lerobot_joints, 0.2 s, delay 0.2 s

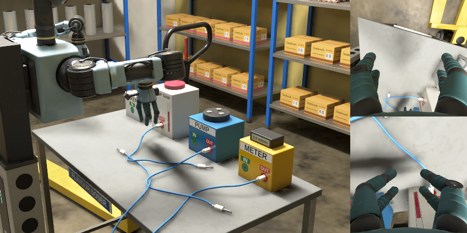R joints 95 21 -104 103 88 -77 2, 429 -21 912, 6 0 -100, 19 98 1, 41, tips 19 -28 131, 19 28 131, -19 28 131, -19 -28 131. L joints 133 98 -117 127 -85 105 46, 336 384 1027, 0 0 -100, 97 26 0, 112, tips 19 66 131, 19 -66 131, -19 -66 131, -19 66 131. Torso joints 695. Base. Camera -508 -1514 1568, 55 76 -34, 81 -58 -1
{"right_j1.pos": 94.9, "right_j2.pos": 21.3, "right_j3.pos": -104.0, "right_j4.pos": 102.5, "right_j5.pos": 88.0, "right_j6.pos": -76.7, "right_j7.pos": 2.3, "right_grip.pos": 36, "right_thumb_x.pos": 18.8, "right_thumb_y.pos": -28.4, "right_thumb_z.pos": 131.0, "right_index_x.pos": 18.6, "right_index_y.pos": 28.4, "right_index_z.pos": 131.0, "right_middle_x.pos": -18.6, "right_middle_y.pos": 28.4, "right_middle_z.pos": 131.1, "right_ring_x.pos": -18.6, "right_ring_y.pos": -28.4, "right_ring_z.pos": 130.8, "left_j1.pos": 133.1, "left_j2.pos": 97.9, "left_j3.pos": -117.5, "left_j4.pos": 127.3, "left_j5.pos": -84.9, "left_j6.pos": 105.5, "left_j7.pos": 46.3, "left_grip.pos": 100, "left_thumb_x.pos": 18.6, "left_thumb_y.pos": 66.1, "left_thumb_z.pos": 131.0, "left_index_x.pos": 18.6, "left_index_y.pos": -66.1, "left_index_z.pos": 131.1, "left_middle_x.pos": -18.6, "left_middle_y.pos": -66.1, "left_middle_z.pos": 131.1, "left_ring_x.pos": -18.6, "left_ring_y.pos": 66.1, "left_ring_z.pos": 131.0, "t1.pos": 695.2, "forward.pos": 0.0, "left.pos": 0.0, "turn_left.pos": 0.0}

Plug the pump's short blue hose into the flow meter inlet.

{"right_j1.pos": 96.6, "right_j2.pos": 48.3, "right_j3.pos": -108.5, "right_j4.pos": 121.3, "right_j5.pos": 84.6, "right_j6.pos": -76.4, "right_j7.pos": 9.3, "right_grip.pos": 36, "right_thumb_x.pos": 18.8, "right_thumb_y.pos": -28.2, "right_thumb_z.pos": 131.0, "right_index_x.pos": 18.6, "right_index_y.pos": 28.0, "right_index_z.pos": 131.0, "right_middle_x.pos": -18.6, "right_middle_y.pos": 28.6, "right_middle_z.pos": 131.0, "right_ring_x.pos": -18.6, "right_ring_y.pos": -28.5, "right_ring_z.pos": 130.6, "left_j1.pos": 132.7, "left_j2.pos": 98.2, "left_j3.pos": -118.0, "left_j4.pos": 127.5, "left_j5.pos": -85.7, "left_j6.pos": 104.9, "left_j7.pos": 46.1, "left_grip.pos": 100, "left_thumb_x.pos": 18.6, "left_thumb_y.pos": 66.1, "left_thumb_z.pos": 131.0, "left_index_x.pos": 18.6, "left_index_y.pos": -66.1, "left_index_z.pos": 131.1, "left_middle_x.pos": -18.6, "left_middle_y.pos": -66.1, "left_middle_z.pos": 131.1, "left_ring_x.pos": -18.6, "left_ring_y.pos": 66.1, "left_ring_z.pos": 131.0, "t1.pos": 700.0, "forward.pos": -0.1, "left.pos": -0.1, "turn_left.pos": 0.0}
